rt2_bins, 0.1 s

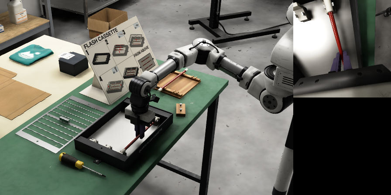R 649 331 34, 1 0 -100, -100 -6 -1, 9. Base. Camera -103 1334 1020, 49 -68 -54, -81 -58 0

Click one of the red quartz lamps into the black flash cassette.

0 128 128 127 128 128 128 254 128 128 128
